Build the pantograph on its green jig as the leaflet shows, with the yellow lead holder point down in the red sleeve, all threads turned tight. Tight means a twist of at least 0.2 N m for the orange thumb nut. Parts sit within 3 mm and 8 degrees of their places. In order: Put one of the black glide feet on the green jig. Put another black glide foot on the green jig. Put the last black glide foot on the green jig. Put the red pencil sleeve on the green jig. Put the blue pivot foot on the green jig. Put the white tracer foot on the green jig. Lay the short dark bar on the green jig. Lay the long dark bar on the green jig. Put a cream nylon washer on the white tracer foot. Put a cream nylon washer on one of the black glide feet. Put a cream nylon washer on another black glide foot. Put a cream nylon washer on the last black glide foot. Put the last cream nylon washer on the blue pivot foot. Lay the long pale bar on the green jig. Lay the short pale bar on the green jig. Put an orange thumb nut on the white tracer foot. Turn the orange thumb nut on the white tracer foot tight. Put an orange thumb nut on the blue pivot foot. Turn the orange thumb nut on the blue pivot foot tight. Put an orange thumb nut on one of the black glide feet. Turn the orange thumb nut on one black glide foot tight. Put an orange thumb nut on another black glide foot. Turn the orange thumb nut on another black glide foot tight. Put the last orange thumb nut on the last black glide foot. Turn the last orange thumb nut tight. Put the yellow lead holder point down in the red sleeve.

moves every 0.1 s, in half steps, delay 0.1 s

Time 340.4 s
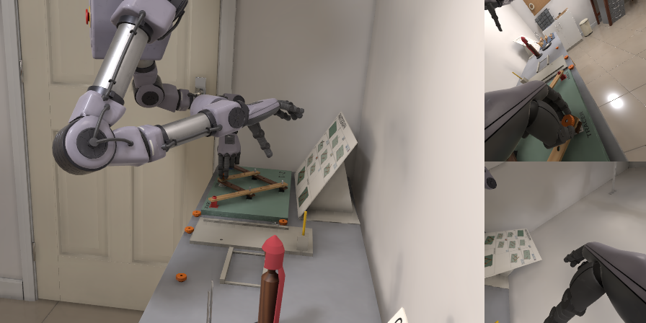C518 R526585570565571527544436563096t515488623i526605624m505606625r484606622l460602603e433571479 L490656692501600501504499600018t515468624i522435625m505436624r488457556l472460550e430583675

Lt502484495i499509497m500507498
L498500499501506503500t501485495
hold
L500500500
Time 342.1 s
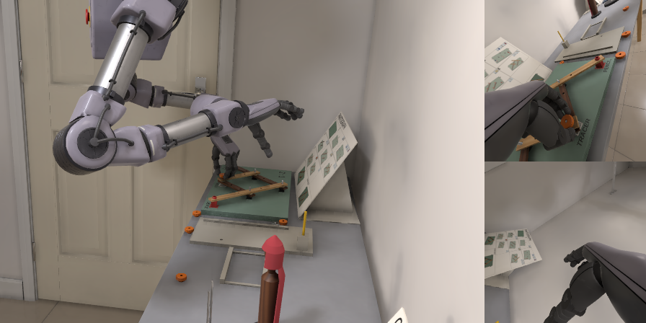C518 R526585570565571527544436563096t515488623i526605624m505606625r484606622l460602603e434571479 L489656692498600500420499560025t515472624i522432625m505432625r488457555l472460550e404580676

L499500497502396496500i500501500
L501498498501396498500
L503500497503396499500
L503500499504396500500i500502500
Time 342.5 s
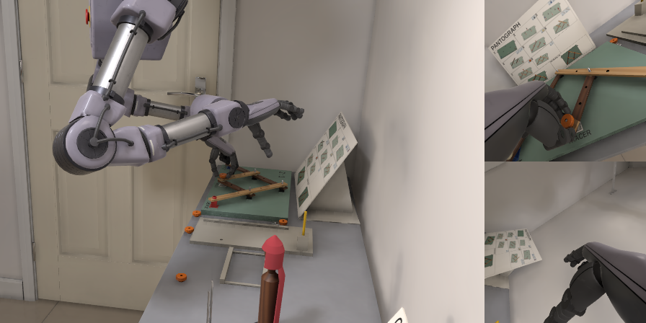C518 R526585570565571527544436563096t515488623i526605624m505606625r484606622l460602603e433571479 L489656692499600499401499487025t515472624i522432625m505432625r488457555l472460550e395584659

L503500499504394500500
L503500499503394499500
L503500499502394501500
L502498501504392502500
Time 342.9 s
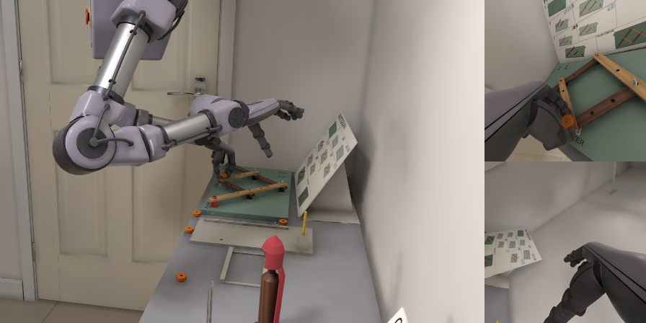C518 R526585570565571527544436563096t515488623i526605624m505606625r484606622l460602603e433571479 L490656691500600499436499423024t515472624i522433625m505433625r488457555l472460550e402589640

L504498500504392502500i500502499
L503500499502394501500
L502498501501394503500
L502498501501396503500
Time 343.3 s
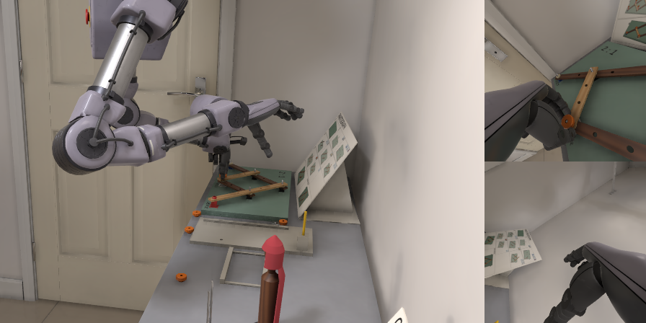C518 R526585570565571527544436563096t515488623i526605624m505606625r484606622l460602603e433571479 L490656691501600499508499400024t515472624i522434625m505433625r488457555l472460550e419592633

L502498501501394503500
L501498503501394503500
L501498503500402504500i500500501
L500498500498436504500
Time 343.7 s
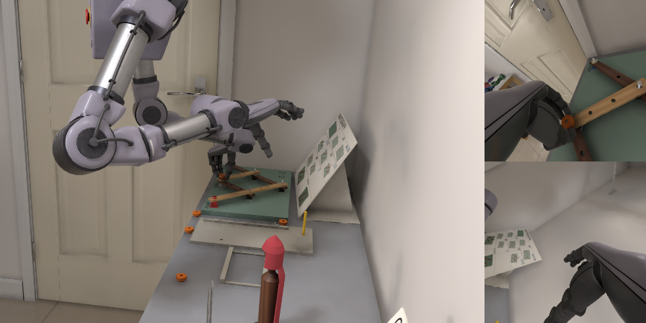C518 R526585570565571527544436563096t515488623i526605624m505606625r484606622l460602603e433571479 L490656692501600500575499434024t515472624i522434624m505433625r488457555l472460550e438592638

L500498500i500499500
hold
hold
Lt500502501i500500501m500502500r500503511l501503509
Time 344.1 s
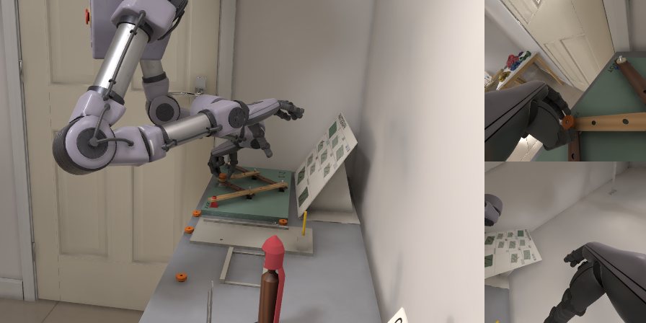C518 R526585570565571527544436563096t515488623i526605624m505606625r484606622l460602603e433571479 L490656692500600500590500457024t515472624i522434625m505433625r488457555l472460550e444590642

L502498501i500503501m500504500
hold
L500500500500508500500t502483496i499507498m500507498r500500501l500500501
L501500498500546500500t503468488i499514495m500513494r500500497l500500498
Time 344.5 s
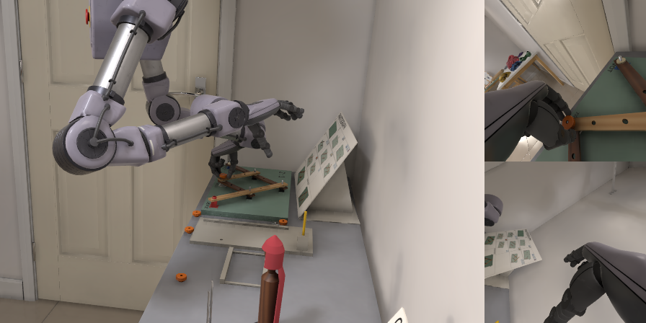C518 R526585570565571527544436563096t515488623i526605624m505606625r484606622l460602603e433571479 L491655692500600500590500457024t515474625i522435626m505436625r489460566l473463559e444590643

L501502498500584500500t503467487i499514494m500514493
L497502497500606500500t502475490i499513495m500513494r500500497l500500497
L498500499501608498500t502479493i499511497m500510496r500500497
L498498499501608498500t502482495i499509498m500509497l500500498
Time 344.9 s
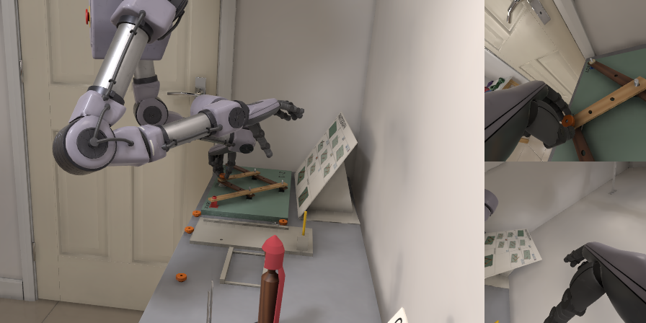C518 R526585570565571527544436563096t515488623i526605624m505606625r484606622l460602603e434571479 L491656692499600499558500418018t515469624i522436625m505437625r489460563l473463557e434592636

L498500499501608498500t502484495i499508498m500508497r500500497l500500498
L498500499501610498500t501488497i499507498m500507498r500499497l500499498
L498500499499610497500t500492497i500505498m500505498l500499498
L498500499499610497500t500494499i500504499m500504499r500499498l500499498
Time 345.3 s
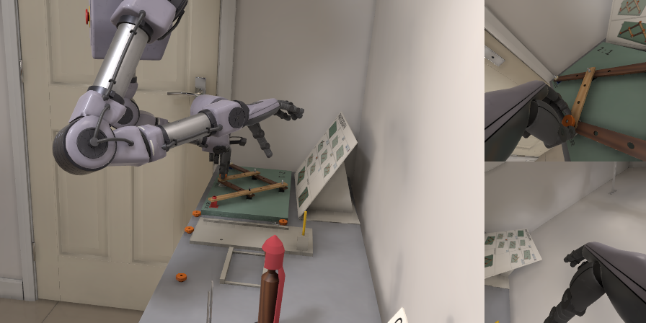C518 R526585570565571527544436563096t515488623i526605624m505606625r484606622l460602603e434571479 L490656692499600500484500401018t515469624i522435625m505437625r489460559l473462554e414592633

L498500499499602497500t500495499i500503499m500503499r500499498
L500498500499564497500t500492498i500505499m500505498r500499499l500499499
Lt500489497i499507498m500506497r500499499
L501500498t499490497r500499499l500499499
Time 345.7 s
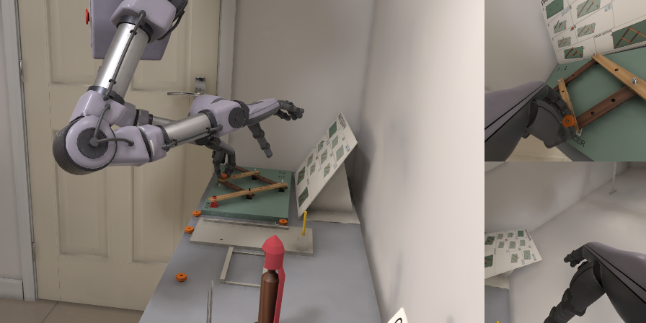C518 R526585570565571527544436563096t515488623i526605624m505606625r484606622l460602603e434571479 L490655692499600500426500433020t516470624i522435625m505437625r488458557l473461552e400589642

Lm500505498l500499499
Lt499486496i499508498m500507497l500499500
L499500497500502500500t501473490i499514496m500513495r500500501l500500501
L498502499t504460480i498521492m500520490
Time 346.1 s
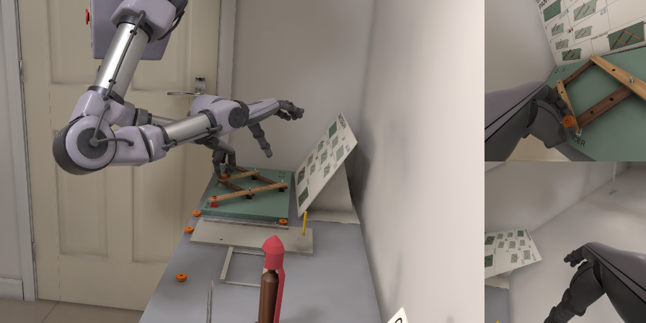C518 R526585570565571527544436563096t515488623i526605624m505606625r484606622l460602603e433571479 L490655692500600500425500434019t516470624i522435625m505437625r488457556l472460551e400588643

Lt504460479i498522491
L500500500500506500500t504460479i498523491m500521489l500500499
L500500500500528500500r500500499
L498500499500552500500
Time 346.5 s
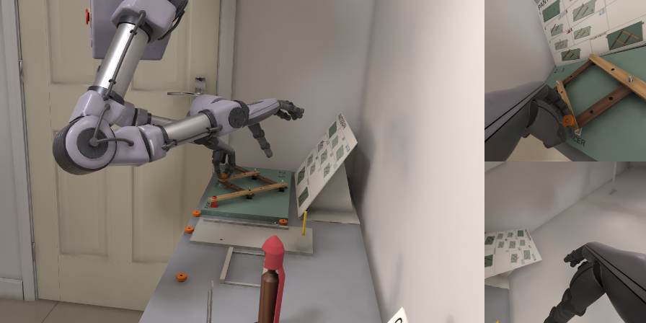C518 R526585570565571527544436563096t515488623i526605624m505606625r484606622l460602603e433571479 L490656692500600500423500436017t514468624i522436625m505437625r488457557l472460552e399588643

L498500499500566500500t505463482i498521492m500520490
L500500500500566500500t506463481i498522491m500521490l500499500
L500500500498566499500t506461479i498523490m500522489
L500500500498568499500
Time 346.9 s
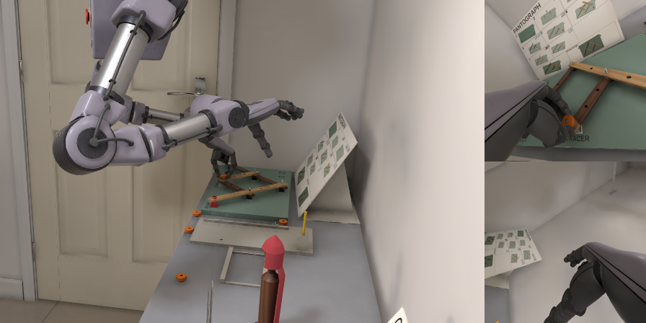C518 R526585570565571527544436563096t515488623i526605624m505606625r484606622l460602603e433571479 L490656692500600501404500472017t514468624i522436625m505437625r488457556l472460551e395585653

L498500499498568499500i498523491
L498500499497568501500
L498500499499568502500
L500500500500564500500
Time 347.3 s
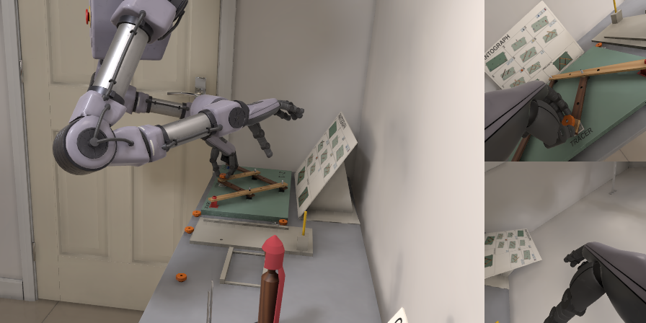C518 R526585570565571527544436563096t515488623i526605624m505606625r484606622l460602603e433571479 L490656692500600501402500520017t516468624i522436625m505437625r488458556l472459551e396581668

L500500500498540499500
hold
hold
hold
